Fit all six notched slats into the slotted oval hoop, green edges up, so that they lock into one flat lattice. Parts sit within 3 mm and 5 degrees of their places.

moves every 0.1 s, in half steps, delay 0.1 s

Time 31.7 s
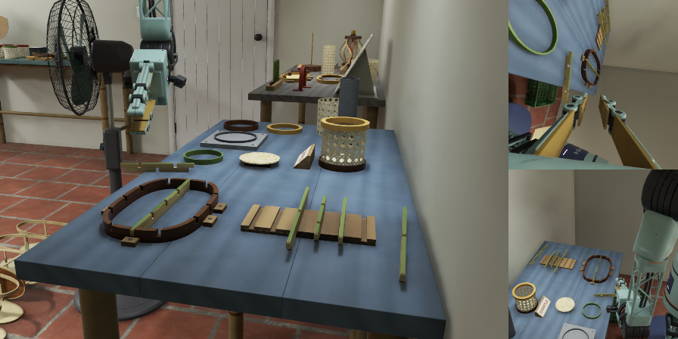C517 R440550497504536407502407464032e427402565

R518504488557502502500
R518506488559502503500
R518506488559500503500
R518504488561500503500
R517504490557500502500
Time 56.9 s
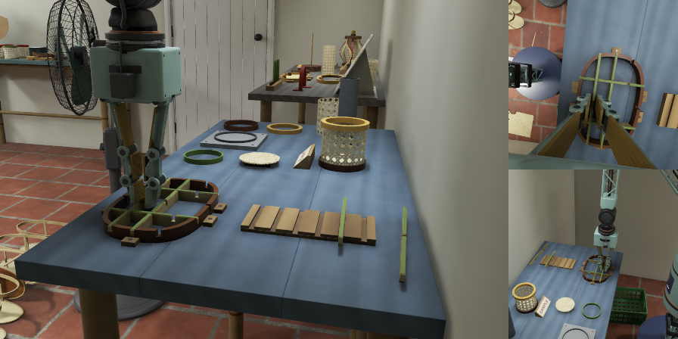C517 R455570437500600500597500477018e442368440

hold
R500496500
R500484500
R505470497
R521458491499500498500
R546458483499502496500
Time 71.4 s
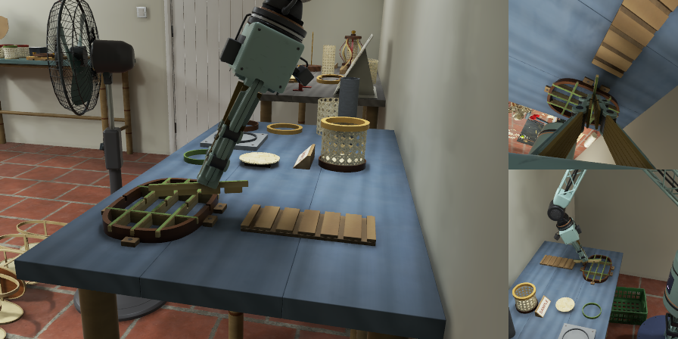C517 R479558432459591498501498400005e454379442

R442516510503540503500
R467522506503524503500
R487522501
R498520500
R500516500
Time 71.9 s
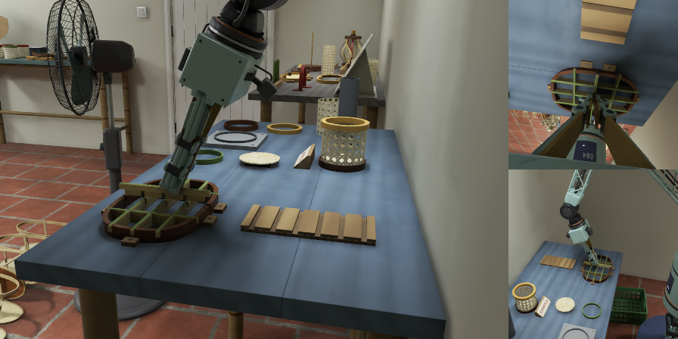C517 R469562434459591510477500403005e453380436

hold
hold
R500500500
hold
hold
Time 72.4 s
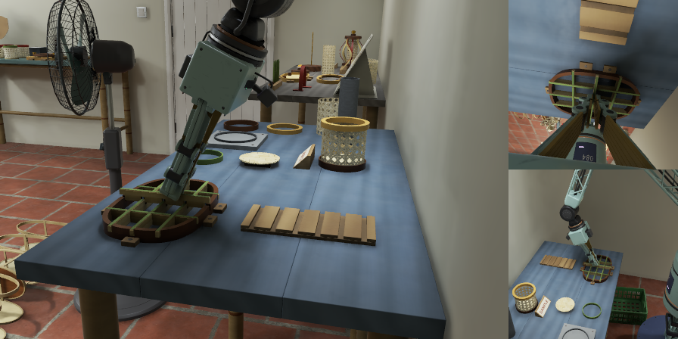C517 R469564434459591510477500403005e454381436

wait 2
R500502500
R500504500
R500508500
R500510500
R500512500
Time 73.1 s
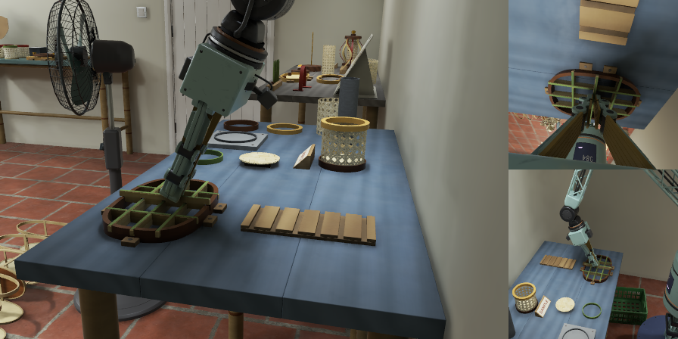C517 R469565434459591510477500403005e455382436

R500512500
R500512500
hold
hold
hold
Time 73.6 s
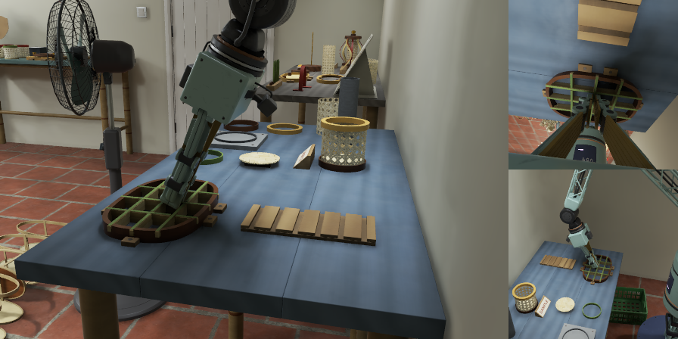C517 R469568434459591510477500403005e456384436

R500502500500500500512
hold
hold
hold
hold
hold
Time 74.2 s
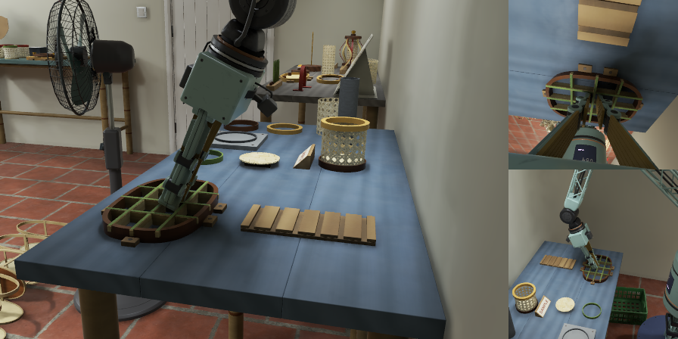C517 R469568434459591510477500403018e456384436

R500496500
R500478500
R500456500499500496522
R500436500496500484500
R500424500493500471500
R500422500492500465500
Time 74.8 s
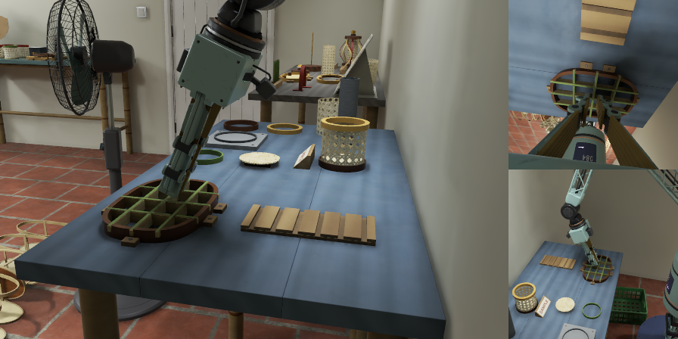C517 R469561434463592509477500403022e450376437

R500424500491500463500
R502432500491500463500
R502446500492500467500
R502466499494500474500
R502486499
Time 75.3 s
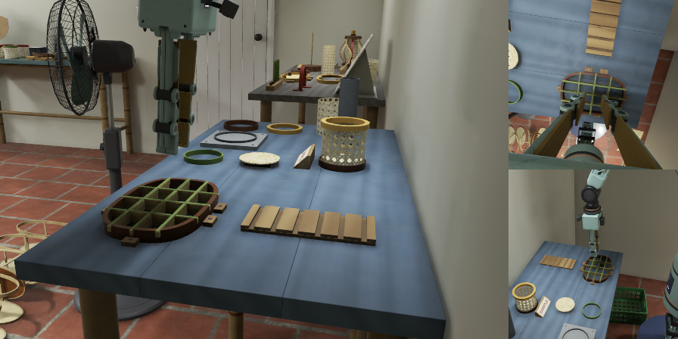C517 R469542434494600501477500403040e422353444

hold
hold
hold
hold
hold
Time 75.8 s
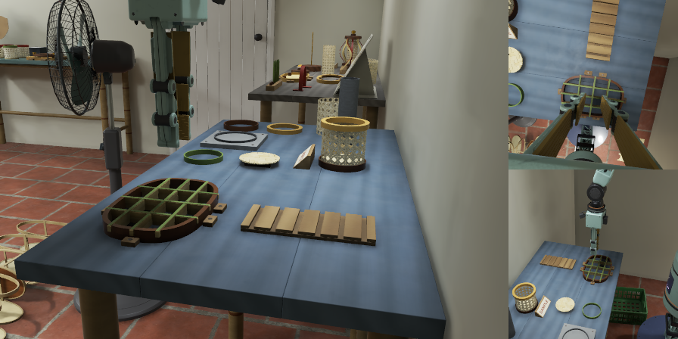C517 R469541433500600500477500403040e418350444

hold
hold
hold
hold
hold
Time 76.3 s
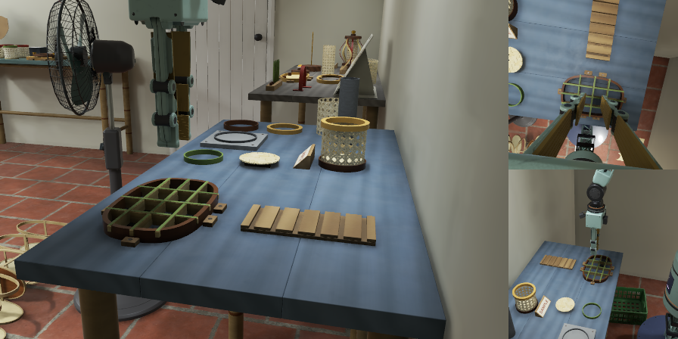C517 R469541433500600500477500403040e419350444

hold
hold
hold
hold
hold
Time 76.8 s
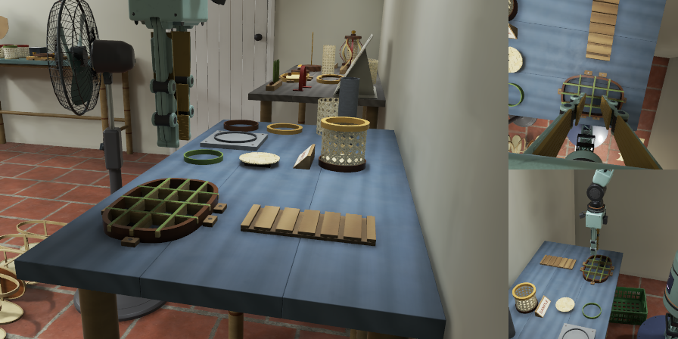C517 R469541433500600500477500403040e419350444

done
